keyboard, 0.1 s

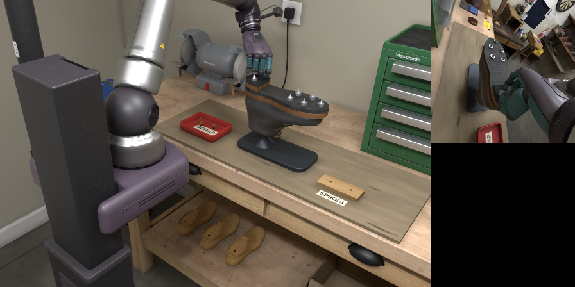R 141 490 1207, 0 100 -1, 33 -1 -94, 4, tips 18 33 106, 18 59 109, 6 45 63, -10 43 56, -22 42 51. Base. Camera 727, 1 51 86, 100 -1 0

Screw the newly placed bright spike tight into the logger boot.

> d1 q9 z6 thumb 0 -3 0 index 0 2 0
